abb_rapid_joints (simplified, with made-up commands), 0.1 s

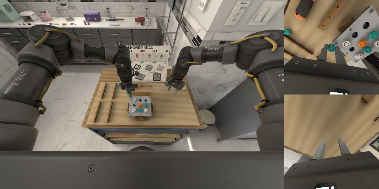R joints 97 24 -119 90 -63 6 21, 553 -220 89, -1 0 -100, 71 70 0, 42. L joints 97 11 -112 94 -69 5 114, 516 92 115, 0 0 -100, -86 -50 0, 24. Torso joints 824. Base. Head 0 54. Camera 122 0 650, 58 0 -81, 0 -100 0
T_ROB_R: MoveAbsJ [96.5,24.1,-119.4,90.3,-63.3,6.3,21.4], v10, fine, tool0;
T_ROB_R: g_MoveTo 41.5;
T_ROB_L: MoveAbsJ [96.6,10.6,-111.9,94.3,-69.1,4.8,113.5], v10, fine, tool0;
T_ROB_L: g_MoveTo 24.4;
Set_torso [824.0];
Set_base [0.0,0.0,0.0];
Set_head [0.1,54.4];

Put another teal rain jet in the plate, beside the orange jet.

T_ROB_R: MoveAbsJ [95.8,26.5,-122.3,81.7,-61.3,9.4,11.5], v400, fine, tool0;
T_ROB_L: MoveAbsJ [96.9,4.2,-111.3,94.7,-69.0,5.1,129.3], v300, fine, tool0;
T_ROB_L: g_MoveTo 18.5;
Set_torso [826.9];
